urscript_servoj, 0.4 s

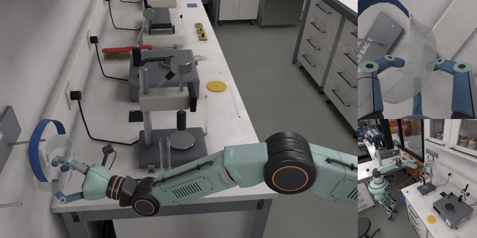R joints -32 64 55 4 -42 168, 776 469 1128, 87 47 14, 17 -3 -98, 43, tips 0 -37 135, 22 14 132, -22 12 131. Torso joints 307. Camera 161 690 1740, 52 -60 -61, -76 -65 -1
servoj([-0.5498, 1.1182, 0.9649, 0.0721, -0.7351, 2.9239])
rq_move(178)
set_thumb([0.000, -0.037, 0.135])
set_index([0.022, 0.014, 0.132])
set_middle([-0.022, 0.012, 0.131])
set_torso([0.307])

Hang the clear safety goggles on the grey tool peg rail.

servoj([-0.5571, 1.2323, 0.7534, 0.0938, -0.6389, 2.8993])
rq_move(206)
set_thumb([0.000, -0.025, 0.130])
set_index([0.021, 0.006, 0.130])
set_middle([-0.021, 0.007, 0.130])
